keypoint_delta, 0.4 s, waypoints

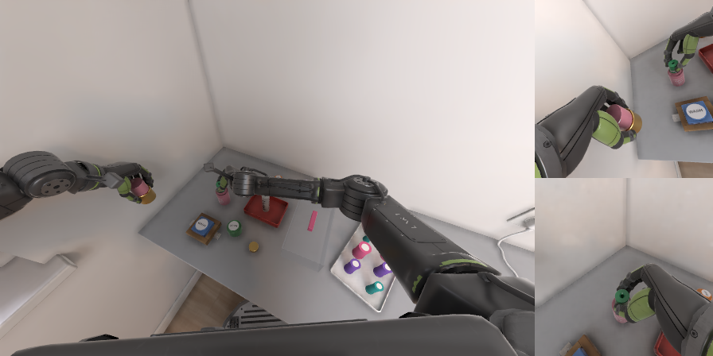R -177 533 417, -58 81 4, 7 1 100, 21, tips 15 27 124, 24 61 126, 6 64 125, -11 42 56, -22 42 51. L -368 430 313, 0 100 1, -11 1 -99, 39, tips 16 -18 125, 21 -72 125, 4 -73 124, -13 -67 121, -27 -69 109. Base. Head -3 50. Camera 638, 0 76 65, 100 0 0

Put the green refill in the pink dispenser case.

R500511500501499512499499486t500499500i500501500m500501500r500500500l500500500 L500500500502500514498500484t503462488i498525493m501514495r500500500l500500500 E501500
